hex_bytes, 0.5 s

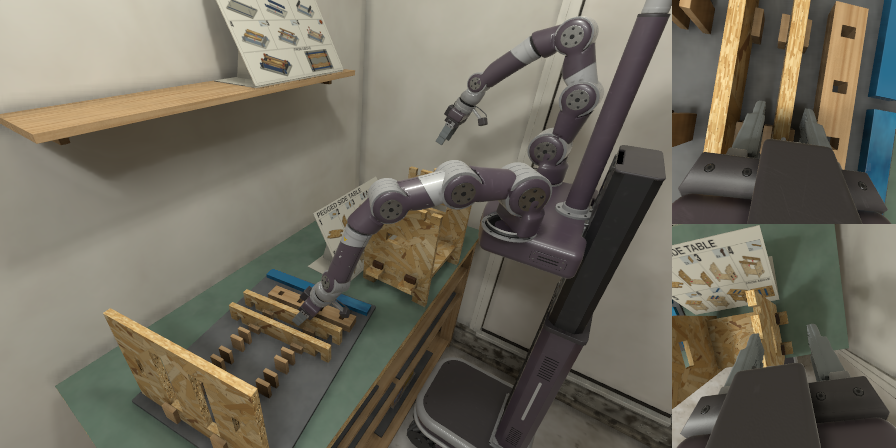R 405 398 1270, -31 92 25, 61 -1 79, 56. L -108 810 778, -48 84 25, 47 0 88, 45. Base. Camera 1678, 0 52 85, 100 0 0

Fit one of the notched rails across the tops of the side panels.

7FD8027FD8008008006808017FE804800800800FFE800800800
